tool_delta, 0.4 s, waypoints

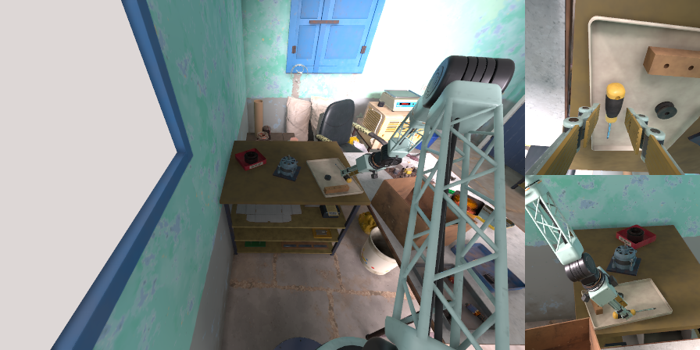R 562 788 916, -18 82 54, -98 -12 -14, 52. Base. Camera 837, 0 66 75, 100 0 0

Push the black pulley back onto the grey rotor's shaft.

R478524473503511503514 B500500500
